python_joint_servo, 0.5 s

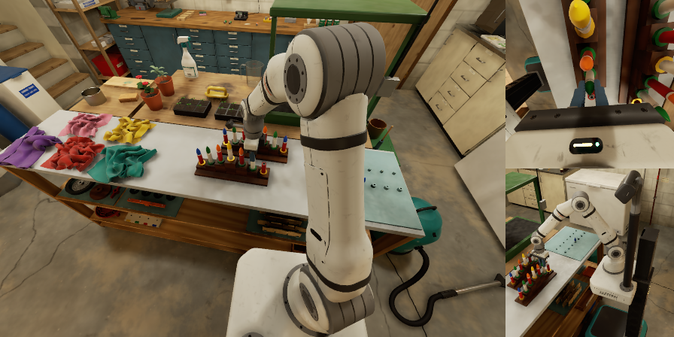R joints -26 26 109 0 45 -60, 509 217 135, 0 0 -100, 100 -7 0, 16. Torso joints 562. Base. Camera -2 159 707, 62 7 -79, 11 -99 0
arm.servo_j([-0.448, 0.459, 1.901, 0.005, 0.780, -1.053])
arm.gripper.move(0.016)
torso.move(0.562)
base.move(0.000, 0.000, 0.000)

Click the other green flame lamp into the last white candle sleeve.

arm.gripper.move(0.032)
